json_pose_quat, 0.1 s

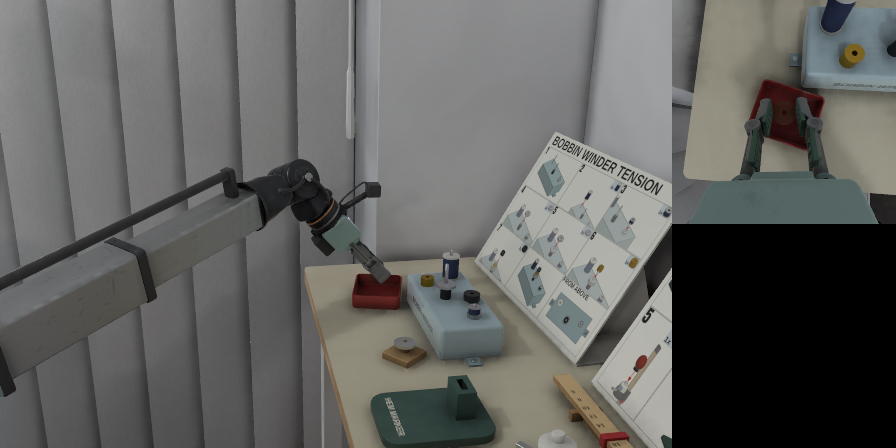R 738 690 56, 64 17 -75, 26 -97 0, 31. Base. Camera 694 -557 576, -2 94 -33, 100 2 0
{"arm": {"position": [0.738, 0.690, 0.056], "rotation": [0.046, -0.927, -0.122, -0.351], "gripper": 0.031}, "base": [0.000, 0.000, 0.000]}

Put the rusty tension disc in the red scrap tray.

{"arm": {"position": [0.738, 0.689, 0.048], "gripper": 0.000}}
